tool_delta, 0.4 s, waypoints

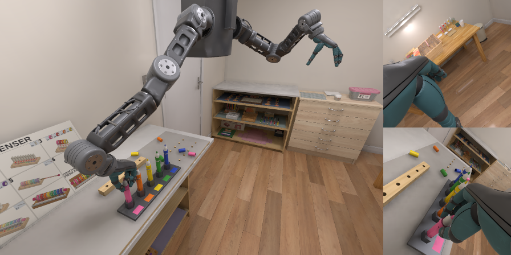R -239 446 460, 1 100 -1, 41 0 91, 14, tips 15 33 124, 24 63 125, 6 61 125, -10 43 55. L 654 93 919, 0 100 0, -81 0 58, 96, tips 15 12 123, 21 -106 124, 4 -106 125, -13 -107 122. Base. Camera 570, -1 43 90, 100 1 0

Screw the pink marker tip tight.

R501500499501500468507t500495500i500505500m500504500r500499501 B500500500
